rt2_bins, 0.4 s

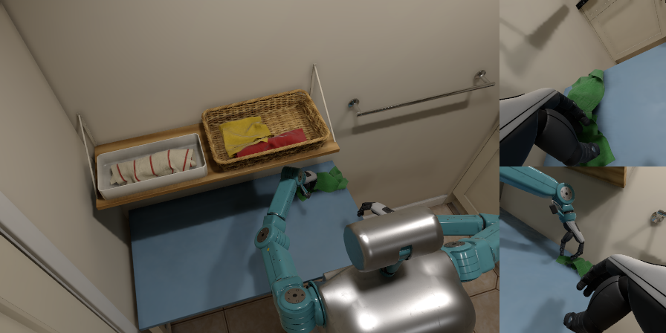R 407 -175 88, 22 36 -91, 94 19 30, 40, tips 15 20 124, 22 74 125, 4 74 126. L 630 -26 45, -1 1 -100, -53 85 1, 30, tips 15 -24 125, 21 -70 126, 4 -70 125. Base. Camera -190 410 1386, 60 -14 -79, -27 -96 -3

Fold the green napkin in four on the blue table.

0 128 128 128 128 128 128 149 128 128 128 128 128 128 128 128 128 129 127 120 126 126 128 165 128 129 128 128 126 128 129 126 128 128 128 128
